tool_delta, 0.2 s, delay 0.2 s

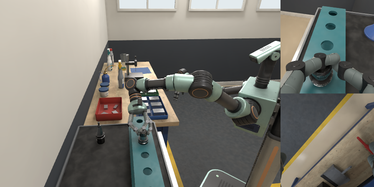R 376 752 1465, 0 100 0, -64 0 -77, 126, tips 0 -75 146, 12 74 147, -12 74 147. L 4 486 603, 16 59 -80, -98 -2 -21, 6, tips 0 13 144, 12 10 137, -12 -31 147. Camera 1594, 0 44 90, 100 0 0

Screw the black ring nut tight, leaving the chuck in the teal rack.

R500500500 L492502508499500499494t500476486i500503498m500534489
